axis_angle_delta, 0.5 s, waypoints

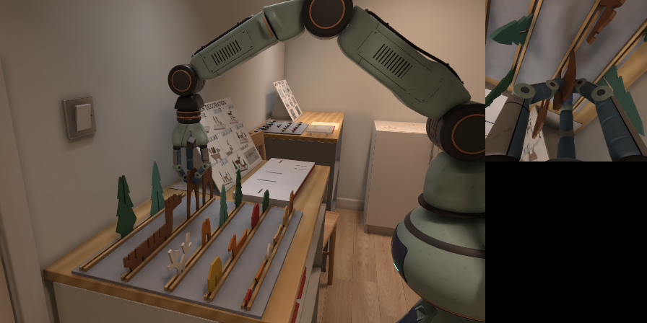R 589 50 121, 0 0 -100, 100 -2 0, 0, tips 0 -10 146, 5 4 146, -6 4 145. Base. Camera 205 824 422, 29 -91 -29, -95 -30 0

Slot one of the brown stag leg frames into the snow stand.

position: -1.7 -4.2 3.1; rotation: 0.00 -0.04 -1.00 9.4; gripper: 4.2; thumb: 0.0 3.1 -2.2; index: -3.4 -2.0 -3.6; middle: 3.5 -2.0 -3.6
base: 0.0 0.0 0.0
